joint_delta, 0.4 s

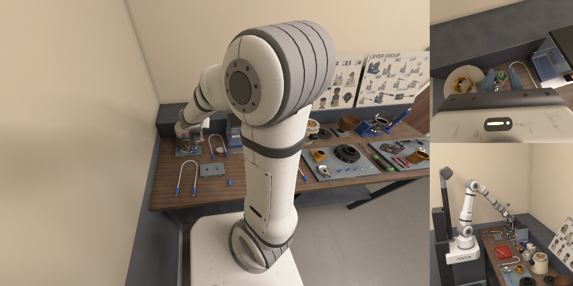R joints -27 11 126 -81 27 -70, 566 144 177, 69 -16 -70, -22 -98 0, 32. Torso joints 467. Camera 2 140 656, 66 -8 -75, -12 -99 0

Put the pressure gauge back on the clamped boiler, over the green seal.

R501482484576509420503
